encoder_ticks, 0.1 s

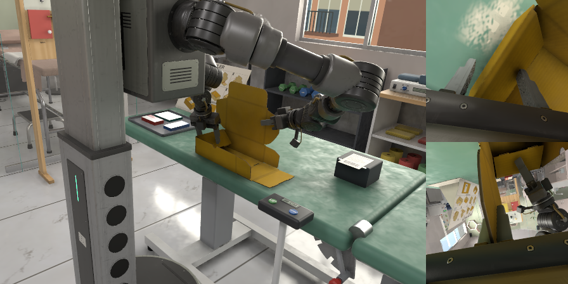R joints 66 47 -102 95 -10 30 52, 499 -116 160, 1 94 -34, -100 1 -1, 2. L joints 82 1 -127 113 -69 -38 44, 413 89 51, 33 4 -94, 33 -94 7, 66. Torso joints 726. Base. Camera -526 -882 564, 66 66 -36, 72 -69 5
2799,2580,890,3130,1937,2394,2639,2,2987,2055,608,3334,1263,1619,2551,66,726,0,0,2048

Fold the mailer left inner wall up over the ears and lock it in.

2798,2576,888,3121,1934,2407,2639,0,2984,2066,593,3298,1309,1609,2382,52,726,0,0,2048
